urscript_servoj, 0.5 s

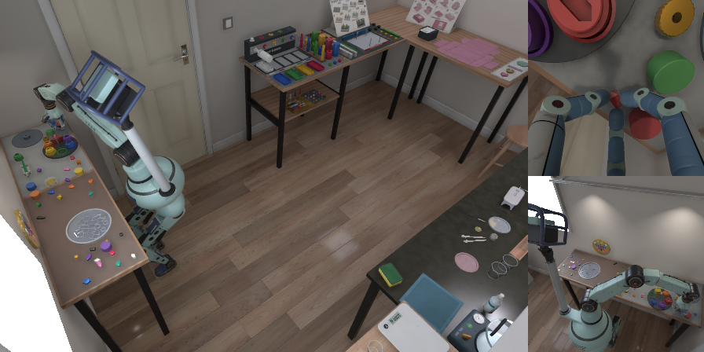R joints 72 42 67 12 68 0, 184 -587 36, 0 0 -100, 24 -97 0, 15, tips 0 -17 146, 12 7 145, -13 8 145. Torso joints 152. Base. Camera 248 1534 1411, -42 -56 -71, -80 60 1
servoj([1.2584, 0.7262, 1.1688, 0.2041, 1.1925, 0.0044])
rq_move(228)
set_thumb([0.000, -0.017, 0.146])
set_index([0.012, 0.007, 0.145])
set_middle([-0.013, 0.008, 0.145])
set_torso([0.152])
set_base([0.000, 0.000, 0.0000])

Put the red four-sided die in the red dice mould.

servoj([1.1698, 0.5345, 1.3497, 0.1931, 1.1891, -0.0752])
rq_move(234)
set_thumb([0.000, -0.016, 0.145])
set_index([0.011, 0.007, 0.144])
set_middle([-0.012, 0.007, 0.144])
